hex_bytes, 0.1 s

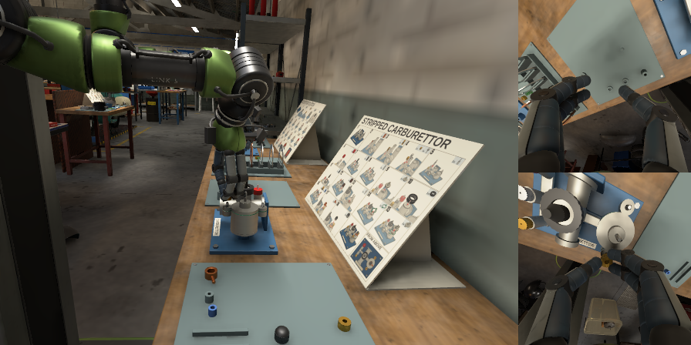R -54 217 585, 1 100 -3, 54 -3 -84, 7, tips 0 -12 145, 12 12 146, -12 12 146. L -50 186 878, 14 97 19, -56 24 -79, 40, tips 0 29 146, 12 -28 146, -12 -28 146. Base. Camera 331, 2 28 96, 100 -6 0

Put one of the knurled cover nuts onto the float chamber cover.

7FF7FE816800800800FFF800800800800800800800800800800800800800800800AE7800800800800800800800800800800800800
